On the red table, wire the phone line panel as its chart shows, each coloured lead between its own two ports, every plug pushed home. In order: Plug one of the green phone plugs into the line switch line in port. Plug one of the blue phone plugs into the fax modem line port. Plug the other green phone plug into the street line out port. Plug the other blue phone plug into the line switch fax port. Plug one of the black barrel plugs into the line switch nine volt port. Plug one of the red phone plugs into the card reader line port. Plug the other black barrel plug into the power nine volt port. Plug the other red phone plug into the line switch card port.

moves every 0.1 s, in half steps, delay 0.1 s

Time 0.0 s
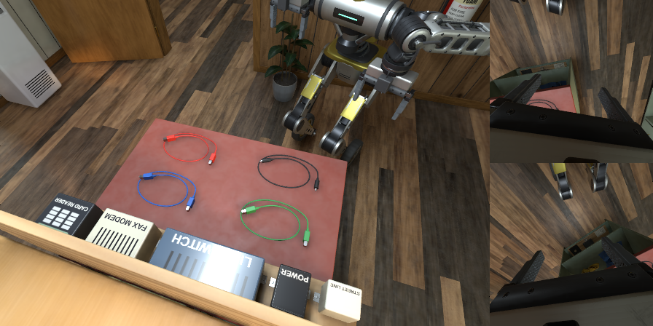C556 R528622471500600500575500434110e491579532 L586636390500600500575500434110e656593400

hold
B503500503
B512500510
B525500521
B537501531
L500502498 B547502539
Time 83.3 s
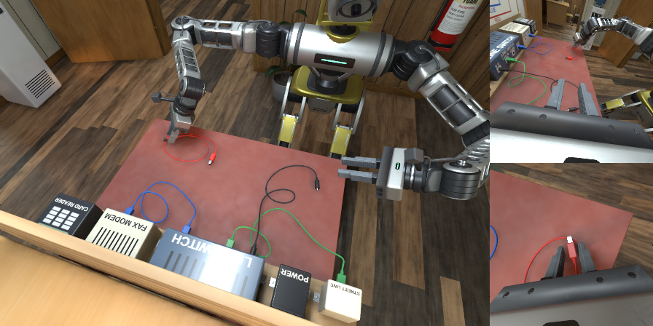C556 R425672395450585485472500596027e439621474 L549631336415534539542500591027e649635357

R500500500500500500473
hold
hold
hold
hold
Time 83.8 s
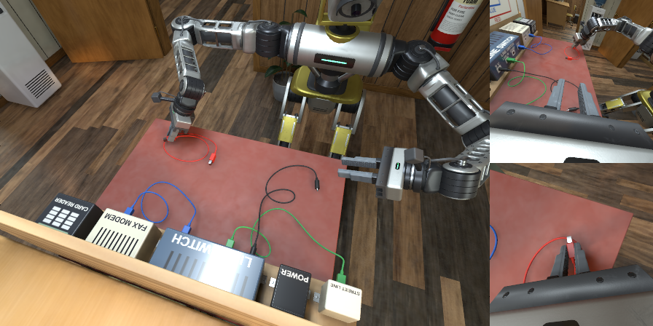C556 R425672395450585485472500596013e439621474 L549631336415534539542500591027e649635357

hold
R504486501 L492502501
R510468503502498498500 L482502504
R524446497507486493500 L469504510
R539434489512470488500 L458506514
R547442477516454482500 L450510517
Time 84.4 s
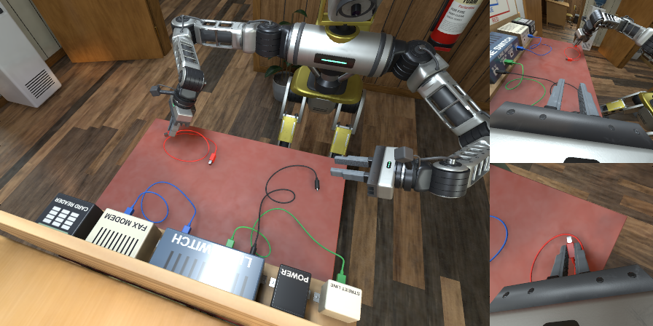C556 R429663395454587484464498593013e439620474 L544631337415535539542500591027e646636356

R552456470519440477500 L446510518
R554470468517434475500 L444510518
R552478466511432476500 L442508518
R552482466505430477500e499488482 L442510518
R550486467501430478500e499486482 L442512518
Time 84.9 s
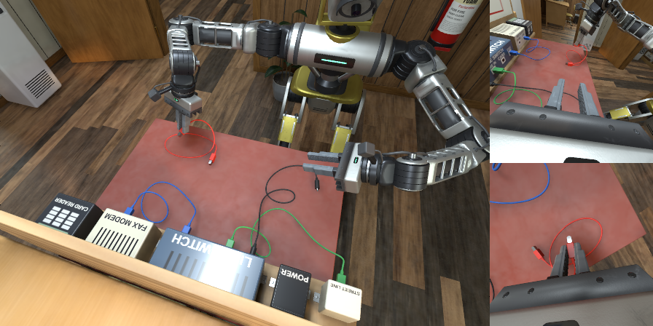C556 R445653385489597478414502551013e437617466 L527634343415535540542500591027e635637353

R550488467495430480500 L444510518
R550488467491430481500 L444510518
R550490467487430480500 L444508520
R548490465481432480500 L442510518
R548490465475434483500 L442510518
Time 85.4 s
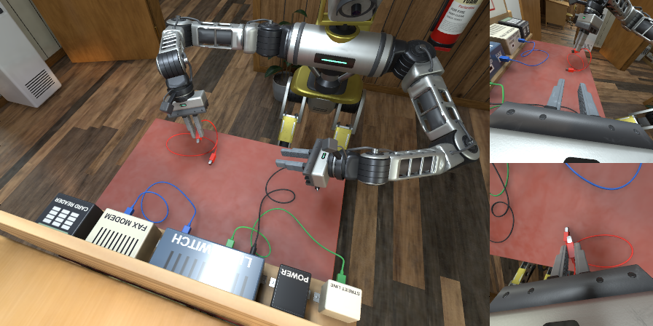C556 R459650376524593473403521486013e437615461 L511637348415535540542500591027e623638351

R546490467471436484500 L444510520
R546490467467436482500 L444512520
R546490467463438483500 L442512518
R546492467457442484500 L444512520
R544492468455446484500 L446512520
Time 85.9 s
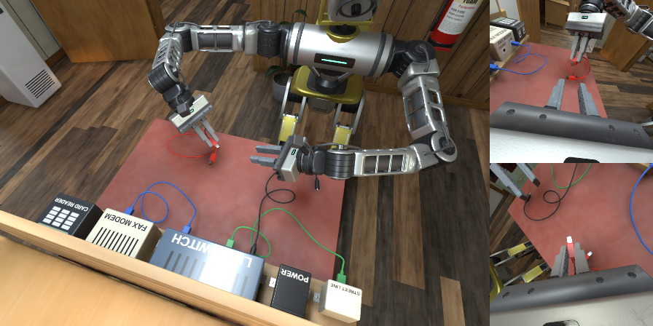C556 R470647367553579469429521433013e437617456 L497640353415535540542500591027e612638351

R537492473460456487500e501506482 L454512517
R529494478466466491500e502500484 L465510513
R518496485477478493500e501504490 L477508509
R511498492485488496500 L487506506
L494502503
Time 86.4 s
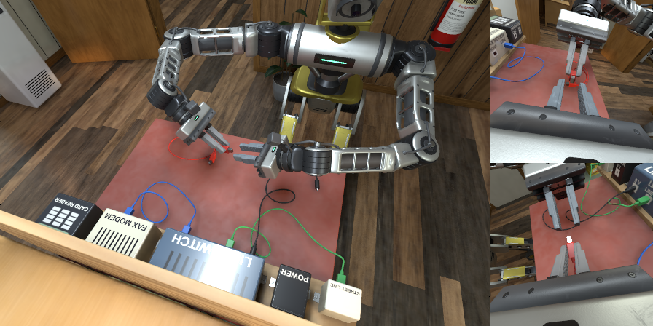C556 R478646361571562467457501410013e437619451 L486643357415535539542500591027e602639353

R502500500
hold
R500500500
L498500502
L489504506
L479508509
L479510509
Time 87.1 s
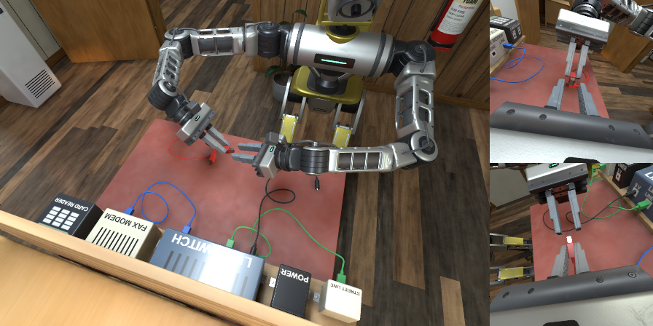C556 R479645361571562467458500409013e437619451 L484644358415534539542500591027e599639353

L487506506500500500473
L494504503
L498502500
hold
R502500502500498500517
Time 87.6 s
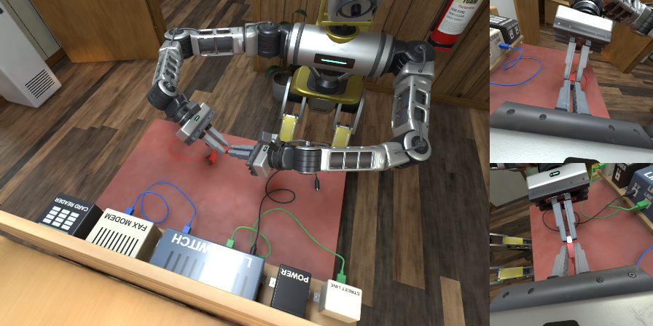C556 R478646361571562467457500410013e437619451 L482645359415534540542500591007e598639354

hold
hold
hold
R500500498500500498500 L500498500506498497500
R500500498494500489500 L500498500536486485500e503486495
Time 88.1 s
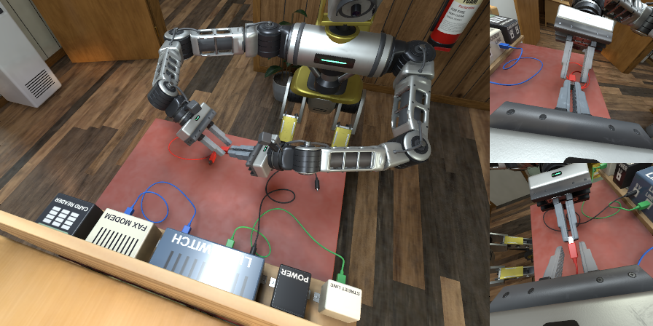C556 R479645361571562467458500409030e437619451 L482645359415534539542499591007e598639354

R500502500491500479500 L500500500567472470500
R500502500488500475500 L500500498580468463500
R502502498488500475500 L500500500584468462500
R502502500488500473500 L500500500584466462500
R502502500488500473500 L502500500584466462500
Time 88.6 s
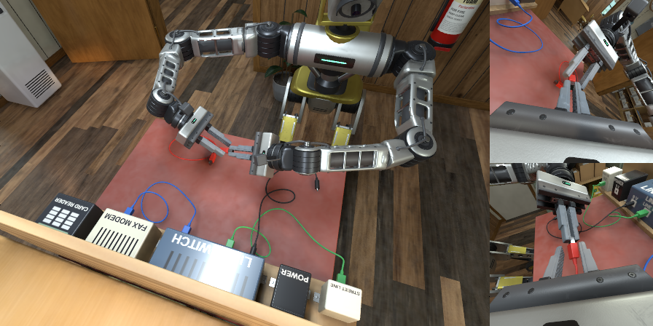C556 R479646361582543462458500409030e437623454 L482645359415534540508434574007e599633352

R502502500488500475500 L500498500584466462500
R502502500489500477500 L500500500580468463500
R502502500494500483500 L500500500555478474500
R502500500497500490470 L500500500527490488500
R502500500 L500500500510496497500
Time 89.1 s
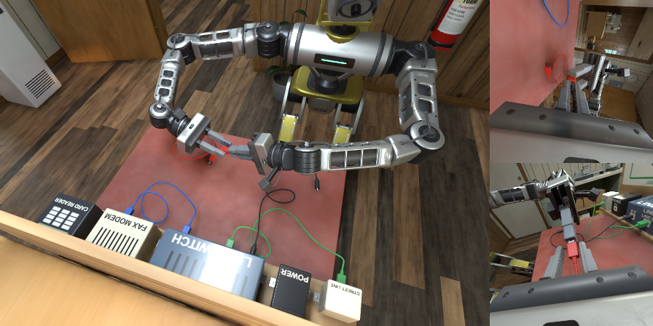C556 R479646361588523459458500409029e437626455 L482645359415534539470406517007e599629351

hold
hold
L499500496500500500517
hold
L500500498
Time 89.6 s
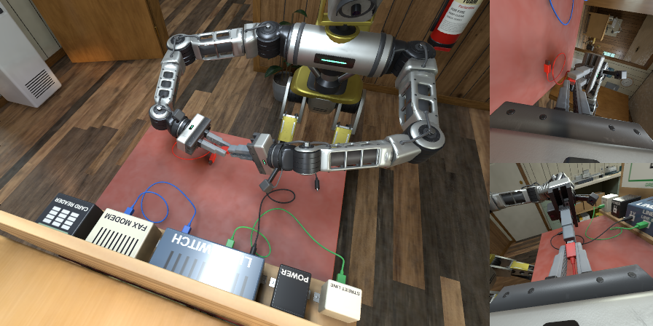C556 R480646361589522459458500409017e437626455 L482645359415534540469406514024e599629351

hold
R496500501 L502500500
R484504502502502502500 L513496494498498498500
R468508504505504503500 L531494490495498497500
R441514498516514510500 L558496484486494484503
R413518488525526519500 L582502480475488469500
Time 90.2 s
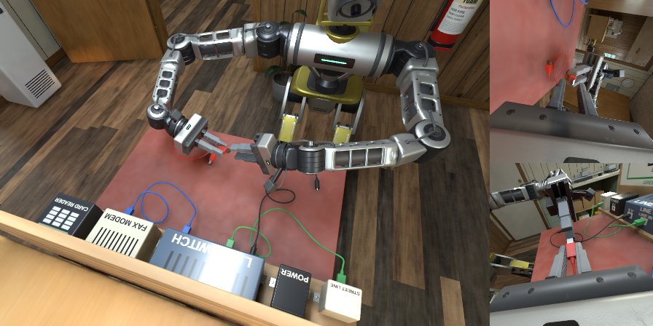C556 R474648361587525457456502410017e437626456 L487644357415538537466407517024e606623350

R392516479532538524500 L596508482464482459500
R381516470536548525500 L603518484457478454500
R376516465532556524500 L603520486453474452500e534334552
R373514461525560523500 L603522484451472450500
R371512461519564522500e499482492 L601522484449472453500
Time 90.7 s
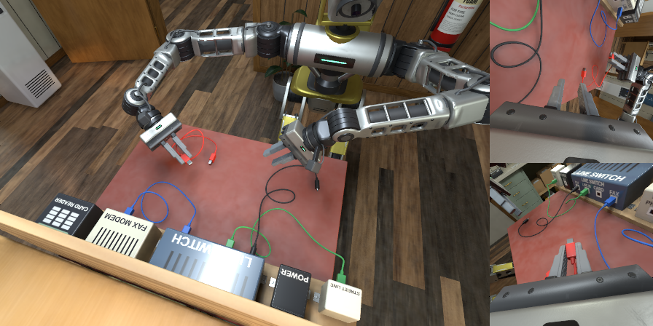C556 R443652354556556439421512440017e437622455 L514647353435576499429439535027e619583359

R373512459513568518500e501482490 L601524484449472453503e466384590
R375510457502570516500 L601530486447472455500e458424573
R375512455496570513500 L597534484448474459500e447454556
R376514453487566510500 L575538487457478468500e445486522
R384516452481560509500 L550544493469484478500e445510498
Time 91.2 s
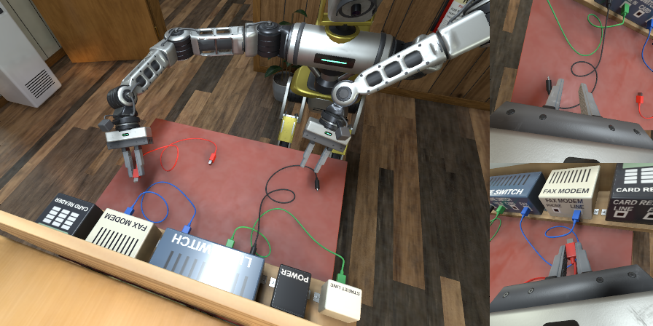C556 R408655343502564423400503500017e437619449 L541655348474581448405490531030e608564376

R411524454483546508500 L526540496482492488500
R440530460487530506500 L508528499
R468526470492516503500
R487522482496506501500
R497512490 L500500502
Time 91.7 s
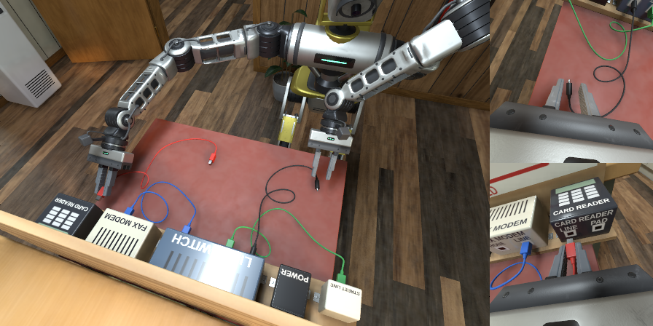C556 R389662333475554420405500530017e439623439 L546663348483576438403500526030e602567374

hold
hold
hold
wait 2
R502498498
hold
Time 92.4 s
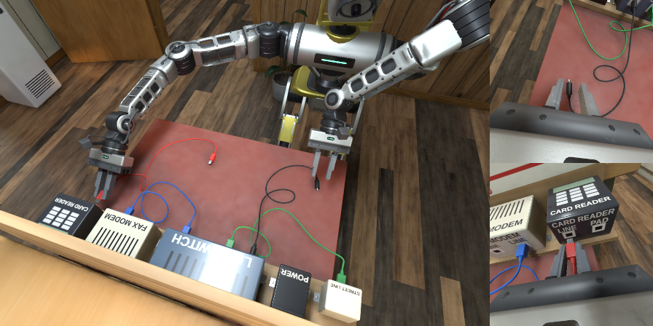C556 R389663332475554420405500530017e439623438 L546663348483576438403500526030e602567374

hold
hold
R497500496
R495502491500498500500
R496502488
R496500488
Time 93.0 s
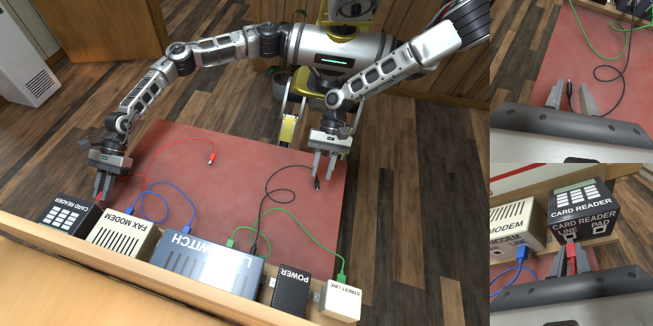C556 R389663331475554420404500530017e440624435 L546663348483576438403500526030e602567374

R496498488
R494500489
hold
hold
hold
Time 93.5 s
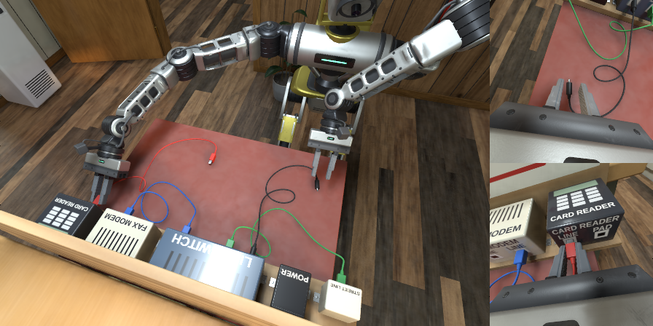C556 R388663329476555420404500529017e441625432 L546663348483576438403500526030e602567374

R497500494
R497500490
R496500486
R496500486
R494500485
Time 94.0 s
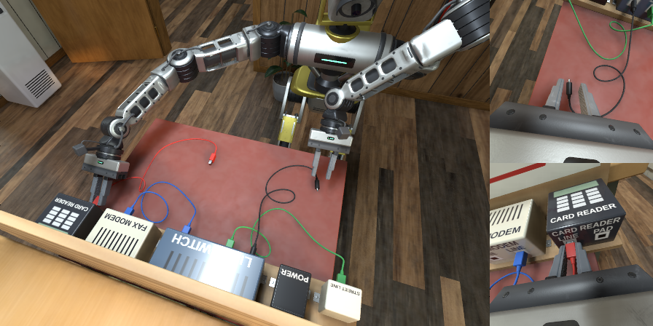C556 R388663327476555420404500529017e442625430 L546662348483576438403500526030e602567374

hold
R497500490
R500500498
R501500504
hold
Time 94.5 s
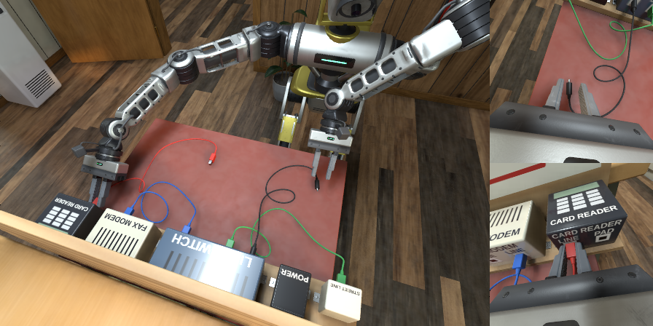C556 R387663326475554420404500530017e442625430 L546663348483576438403500526030e602567374

R501500504 L500500500
hold
hold
R500500500
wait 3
R500500502500500500512
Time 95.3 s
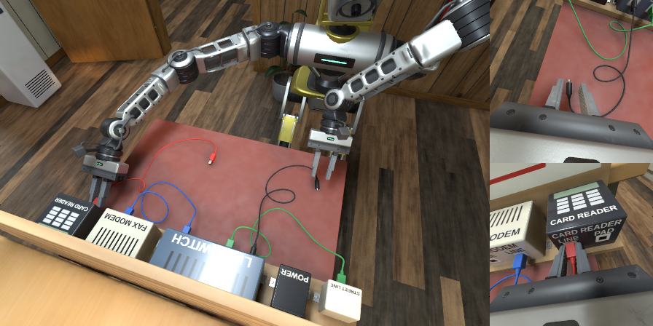C556 R387663326475554420404500530017e442625429 L546663348483576438403500526030e602567374

hold
hold
hold
R500498500
R501490504 L500504500500496500500
R504482512 L500508498500492500500
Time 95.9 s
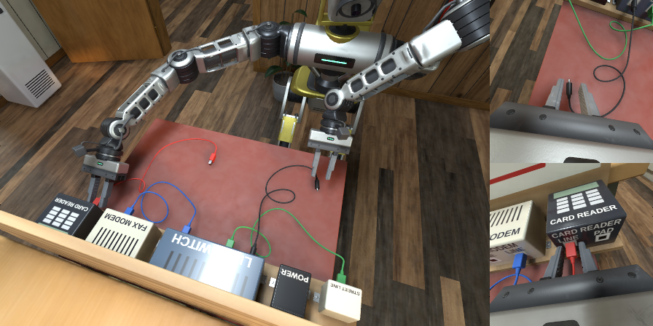C556 R387663327475554420404500530029e442625430 L546663348483576438403500526030e602567374

R505470520 L498516498500486500500
R507456523 L498526498500480500500
R508444527 L498530498500480500500
R510440529 L500530498500484500500
R510448529 L500526498500490500500
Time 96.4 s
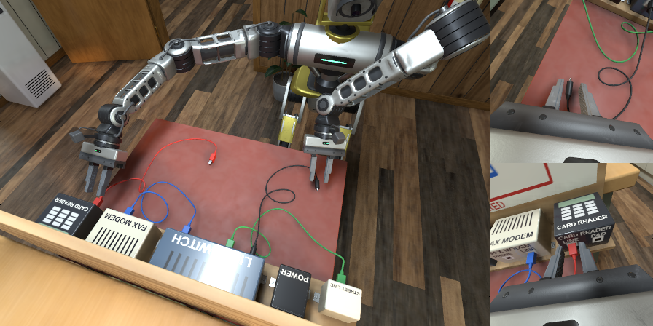C556 R389651333475554420405500530029e439618441 L545669347493576436401500511030e593572372

R508462525 L500520500
R504476518 L500512500e488504502
R504486512 L500508500
R503494506
hold
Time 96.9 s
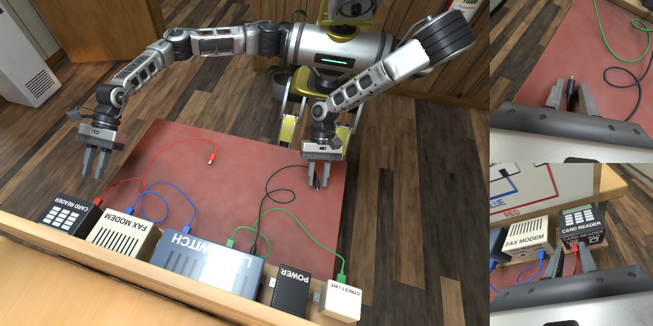C556 R391643338475554420404500530029e438616447 L545673347495576436400500508030e591574371

hold
L500500500500500500470
hold
hold
hold
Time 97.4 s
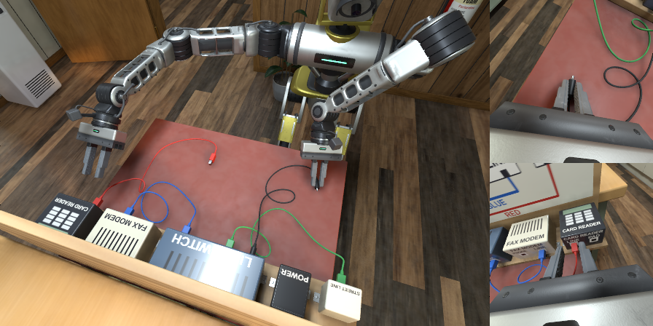C556 R391643338475554420404500530029e438616447 L545673347495576436400500508012e591574371

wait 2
R513502506504500499500 L501486504
R531504516510500499500 L499466506
R552504527516500496500 L495440497500502500500
R573506534519500493500 L487422482500504500500
R589510542525500492500 L474428447500508500500e541480506
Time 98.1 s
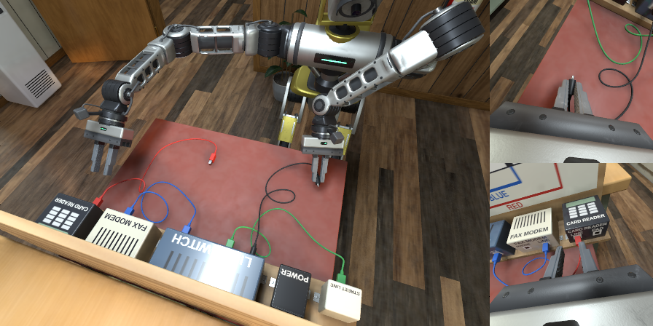C556 R400644342477561425404500530029e437615453 L544663347494576436400500509012e598568374

R598512549529498492500 L463446412500512500500e529502488
R602514550529498492500 L459466393500514500500e526534458
R604514550529498492500 L458482389500514500500e517552447
R602516550531498490500 L458496387500514500500e506568445
R602518550531500490500 L458504387498512500500e495572450
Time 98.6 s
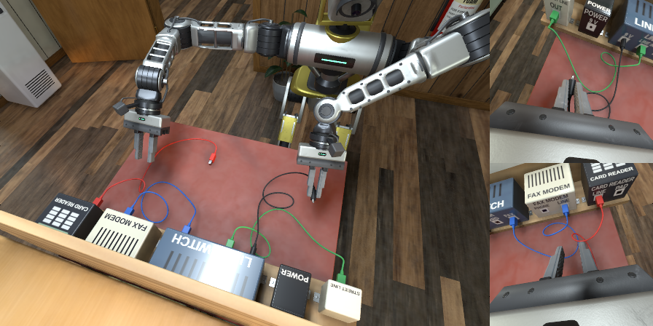C556 R424647354481578441404499529029e437614459 L535653324488577438402500519012e603573367

R604518550531498490500 L460516384498512500500e480572460
R604520552531498490500 L461524392498512502500e468568470
R602526550529498492500 L468532414496508503500
R597532547529498492500 L477536437496506501500
R576538538523498491500 L485532462
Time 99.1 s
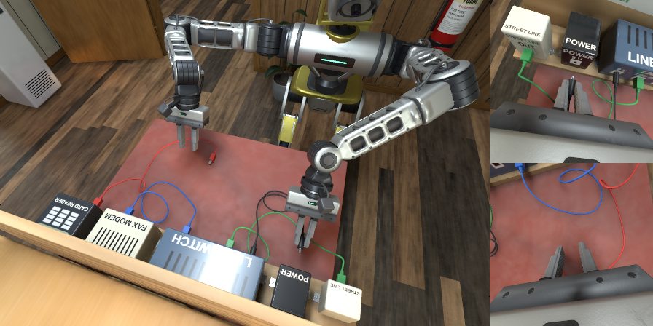C556 R455653370489594467404499528029e437611455 L524658294481577439404500529012e596595356

R552542525515498494500e500496488 L491524481
R528536514510498497500 L495512493
R511524505504500497500 L498506498
R502514502
hold
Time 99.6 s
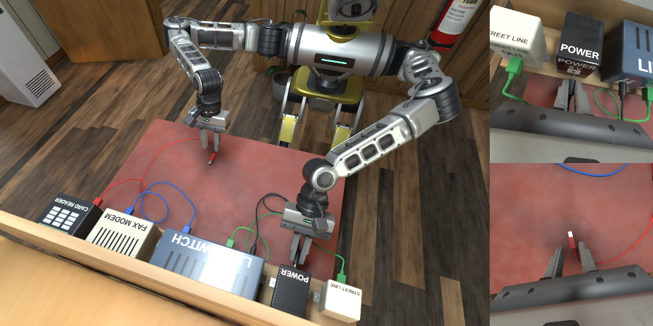C556 R464662374493597476404500527029e437611453 L522662289481576438405500530012e594599356

hold
L499500496
L499500492
L497500490
L496500488
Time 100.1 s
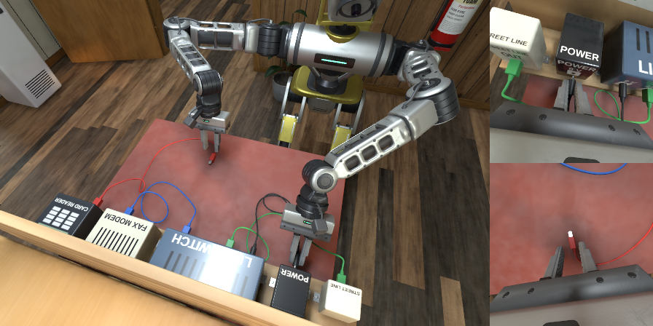C556 R465662374493597476404500527029e437611453 L522662288481576438405500530012e593600356

L496500488
L497500490
L497500492
hold
hold
L497500492
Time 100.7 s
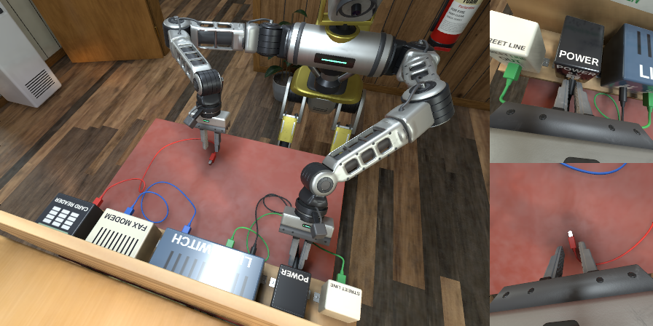C556 R465662374493597476404500527029e437611453 L522662287481577439405500530012e592601356

L497500490
L496500488
L494500485
L494500483
hold
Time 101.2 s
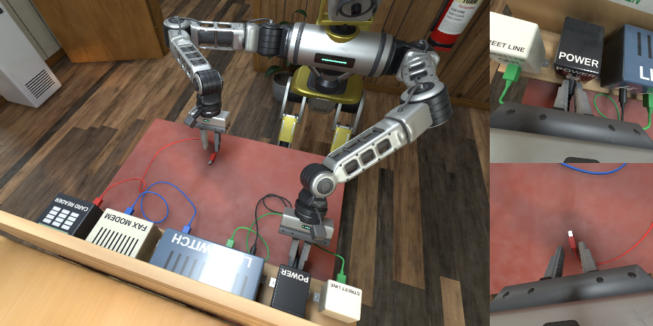C556 R465662375493597476404500527029e437611453 L521662286482577439405501530012e591603356

L497500494
L500500500
L501500504
hold
L501500504
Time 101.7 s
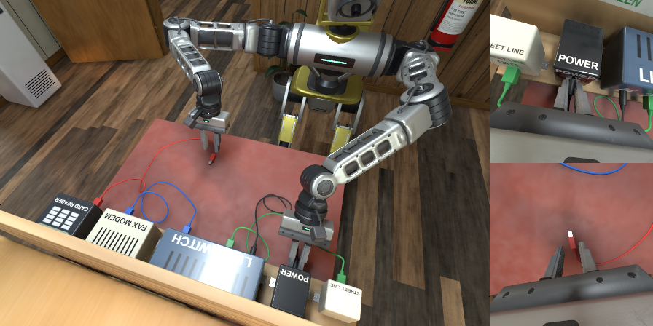C556 R464662374493597476404500527029e437611453 L521662285481576438405500530012e592602356

hold
hold
L500500500500500500500
hold
hold
hold
L500500500500500500514
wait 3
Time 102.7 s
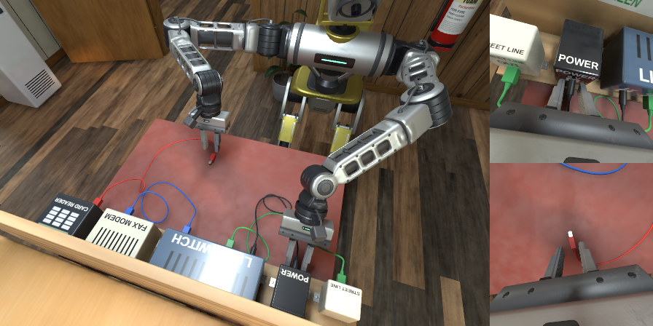C556 R465662374493597476404500527029e437611453 L521662285481576438405500530026e592602356

R500504500 L500496502
R500518498500498500500 L503488506
R499530496 L503476510502500500500
R499536496500498500500 L504460516
R499536496 L506444517
